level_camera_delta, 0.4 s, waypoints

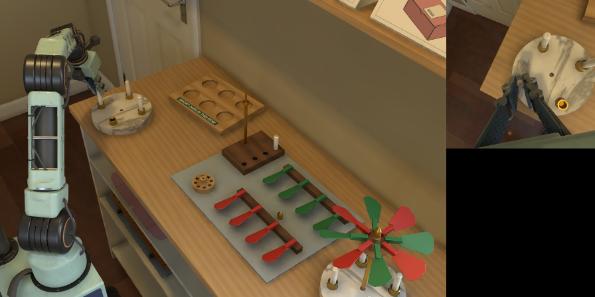R -427 1053 1482, 11 92 39, 96 1 -28, 12. Base. Camera 2019, -1 67 75, 100 2 0

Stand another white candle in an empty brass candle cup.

R500511500500500500488 B500500500
